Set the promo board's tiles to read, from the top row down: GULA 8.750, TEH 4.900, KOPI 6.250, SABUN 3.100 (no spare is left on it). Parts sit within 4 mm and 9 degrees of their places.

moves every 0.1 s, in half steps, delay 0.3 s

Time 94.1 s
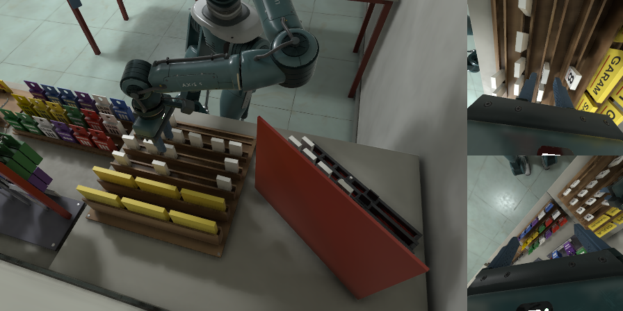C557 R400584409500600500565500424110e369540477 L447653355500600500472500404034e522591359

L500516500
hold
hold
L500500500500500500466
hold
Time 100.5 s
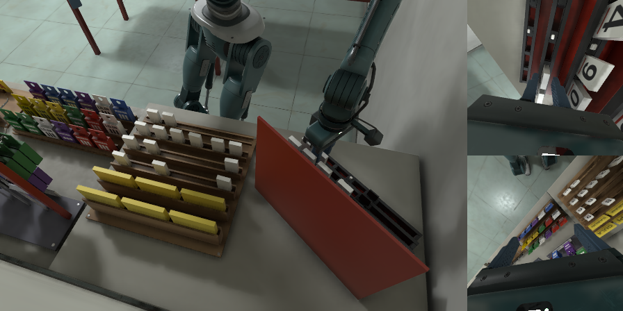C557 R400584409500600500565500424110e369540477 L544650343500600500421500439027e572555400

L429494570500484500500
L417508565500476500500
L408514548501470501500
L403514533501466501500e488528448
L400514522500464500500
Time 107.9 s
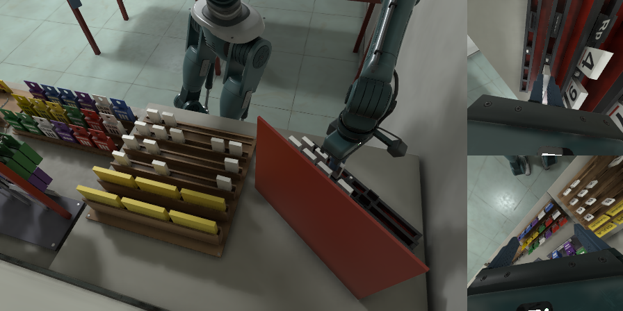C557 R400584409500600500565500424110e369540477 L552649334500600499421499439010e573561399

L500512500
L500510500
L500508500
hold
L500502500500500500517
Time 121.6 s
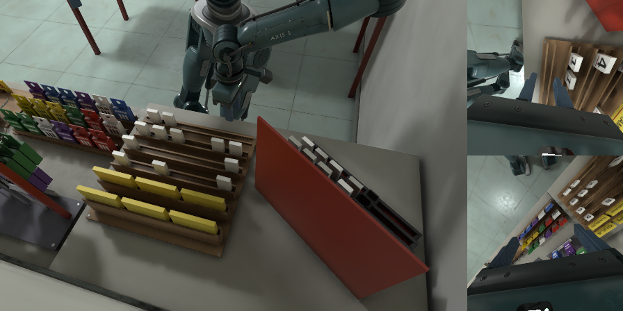C557 R400584409500600499565500424110e369541477 L488650377500600500462500407034e559571378

L393516523e371524447
L396516523
L407516523
L423516518
L449516513
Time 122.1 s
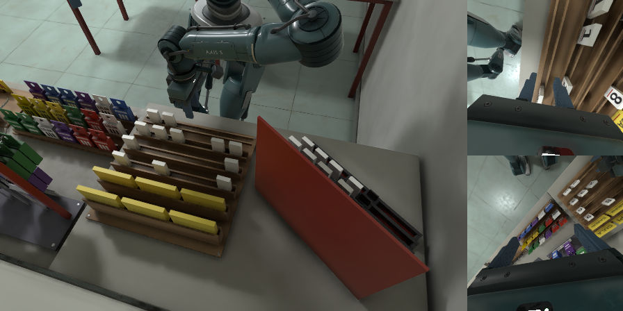C557 R400584409500600500565500424110e369540477 L459654384500600500471500404034e527580358

L473514508
L489508503
hold
hold
hold
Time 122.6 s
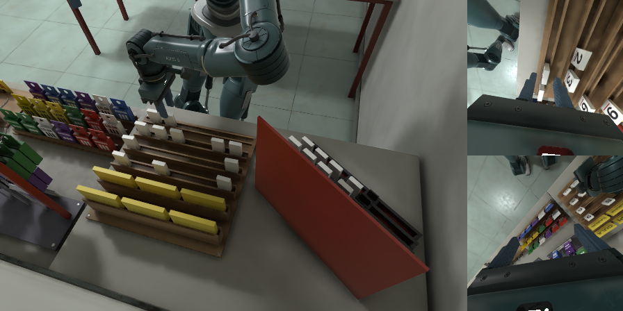C557 R400584409500600500565500424110e369540477 L442658388500600501471501404034e507586355

L499508499
L497516500
L497524500
L497528500
L497522500
L500514500
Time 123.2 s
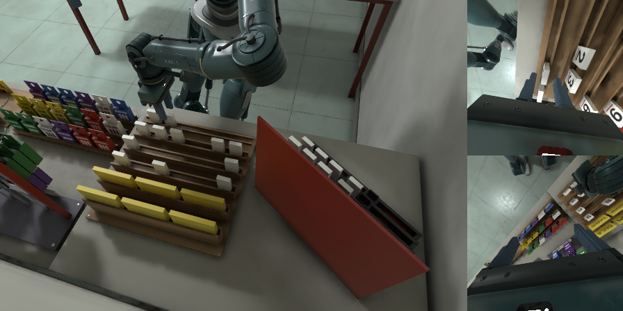C557 R400584409500600500565500424110e369540477 L441660388500600501471501404034e506587355

hold
L500502500
L500500500500500500466
hold
hold
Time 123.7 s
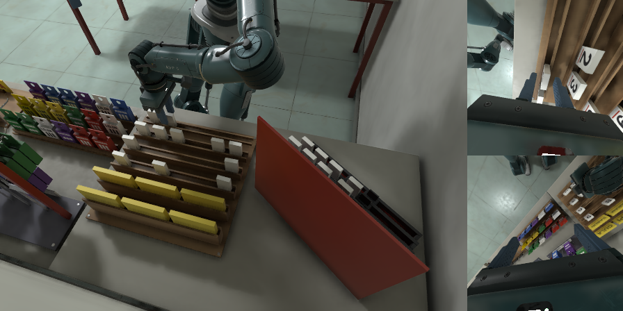C557 R400584409500600500565500424110e369540477 L441665388500600501471501404034e505589355

L500500500
hold
hold
hold
hold
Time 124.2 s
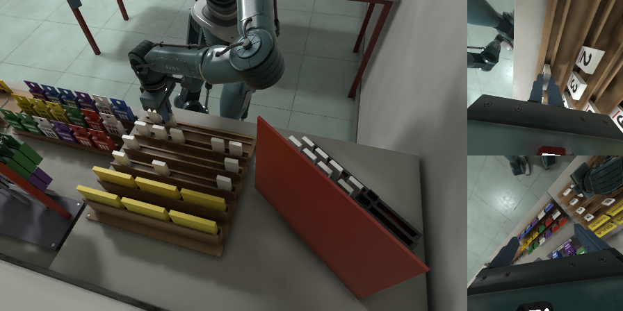C557 R400584409500600500565500424110e369540477 L441665388500600501471501404010e505589355

L500488500
L504472498
L524458489
L548450482
L571450471
L588456465500502500500
L595460463500508500500
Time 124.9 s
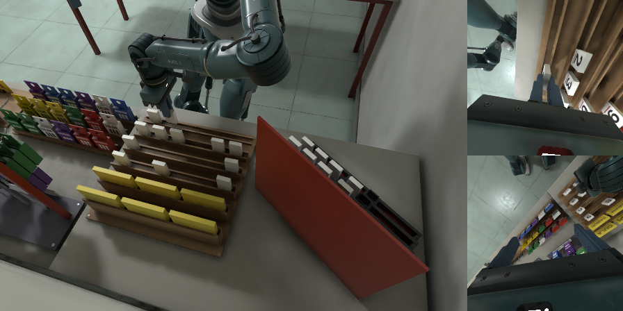C557 R400584409500600500565500424110e369540477 L444658387500600500471500404010e508586355

L598462463500512500500
L598466463500516500500
L598466463500520500500
L598466466500522497500
L601466469500524497500e595480586
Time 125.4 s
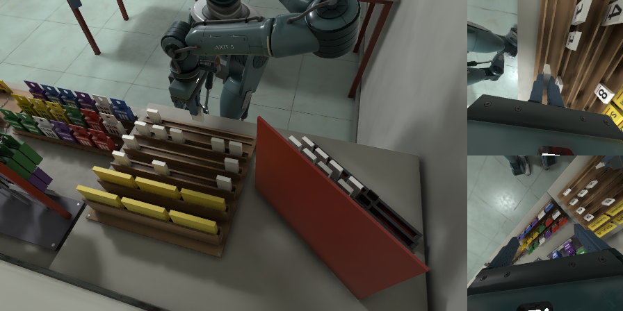C557 R400584409500600500565500424110e369541477 L468647377499600500465500406010e537577362

L601468471500528500500e588484599
L601468474500530500500e578484604
L604468477500528500500e561486604
L604468480500528500500e554486606
L604470483500528500500e541490602
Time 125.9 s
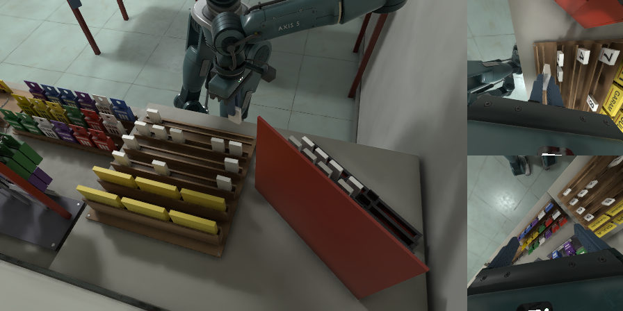C557 R400584409500600500565500424110e369541477 L494638369499600501445500416010e565571384

L607476482499526499500e530490594
L608490484500522497500e521494583
L607504482499518499500e512494569
L600530484500514500500e509498555
L590552486500510500500e505504538
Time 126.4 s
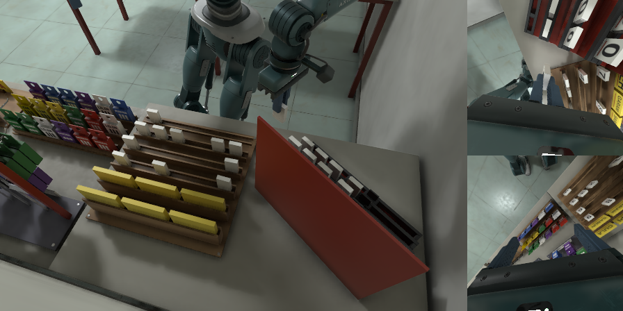C557 R400584409500600500565500424110e369541477 L523631364500600500427500432010e578568411

L570576489e503510517
L548590493499502499500e500518497
L528590496499502499500e500516486
L514578500e498520482
L504554501
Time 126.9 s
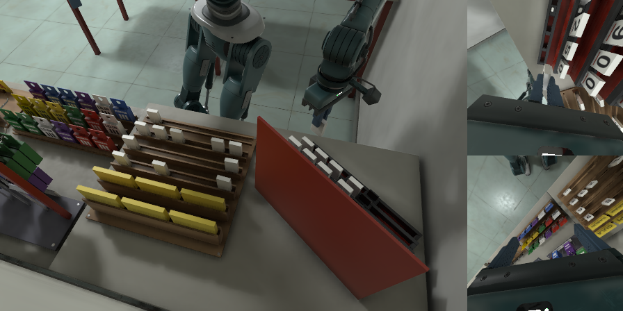C557 R400584409500600499565500424110e369540477 L545644360500600501421500438010e580568424

L500534500
L500514500
hold
L500500500
hold
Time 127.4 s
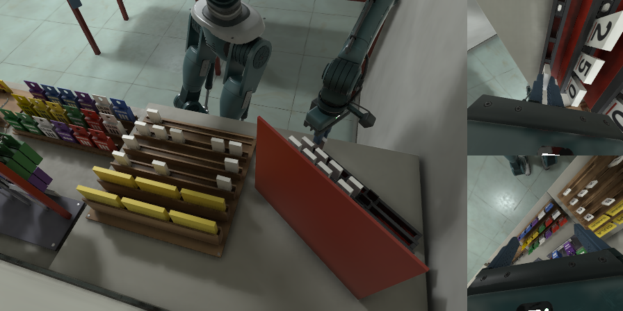C557 R400584409500600500565500424110e369541477 L548659360500600500421500439010e580572420

hold
L500502500
L497506500
L497508500
L500510500
L500512500
L500512500
L500512500
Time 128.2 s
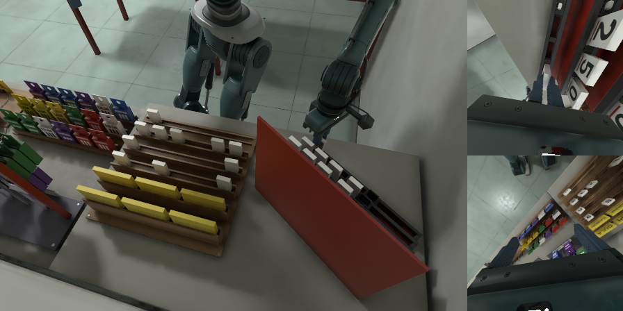C557 R400584409500600500565500424110e369541477 L548661360500600500421500439010e580572419

L500512500
L500508500
L500504500
L500502500500500500517
hold
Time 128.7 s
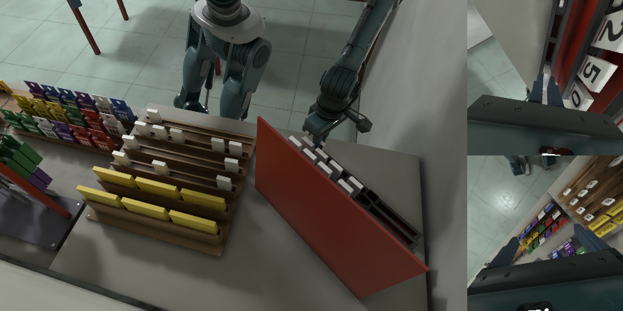C557 R400584409500600500565500424110e369541477 L548664360500600500421500439010e579573418

hold
hold
hold
hold
hold
hold
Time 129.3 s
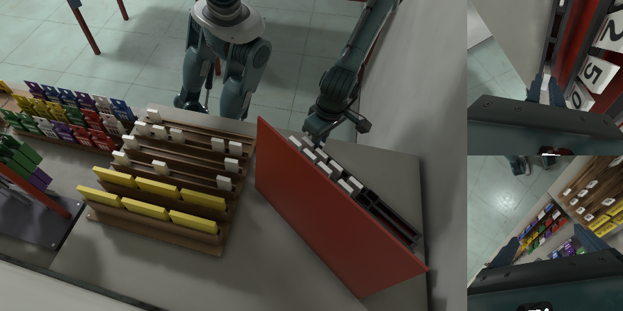C557 R400584409500600500565500424110e369541477 L548664360500600500421500439020e579573418

hold
hold
hold
L500486500e502502510
L499470501
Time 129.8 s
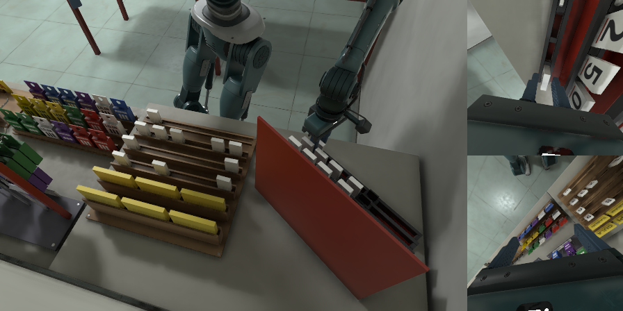C557 R400584409500600500565500424110e369541477 L548664360500600500421500439027e579573418

L493444502
L482424505500500500507e502478521
L458418510500498500500e500484514
L433426516e499490499
L413444523501494499500e496496477
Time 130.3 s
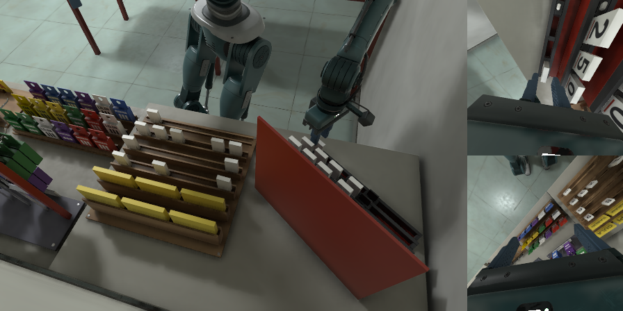C557 R400584409500600500565500424110e369540477 L547656360500600500421500439028e580572420

L402464526501488501500
L395482527501482501500
L393494529501480501500
L392502527500476500500e479514414
L393510526500474500500e466518402
